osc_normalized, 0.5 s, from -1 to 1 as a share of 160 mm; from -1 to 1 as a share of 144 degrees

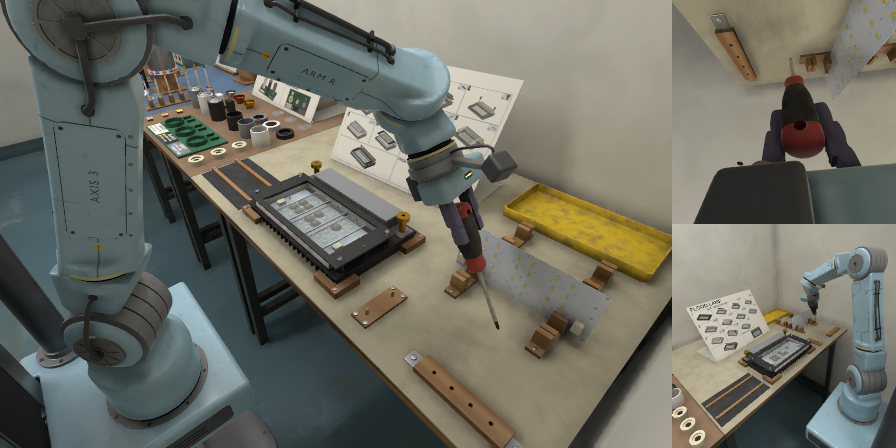R 461 -281 186, 7 -53 -85, 99 13 0, 31. Base. Camera 99 -479 499, 48 63 -61, 78 -63 -3

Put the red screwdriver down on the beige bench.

[-0.079, -0.324, -0.319, -0.077, -0.010, -0.030, 0.30, 0.000, 0.000, 0.000]
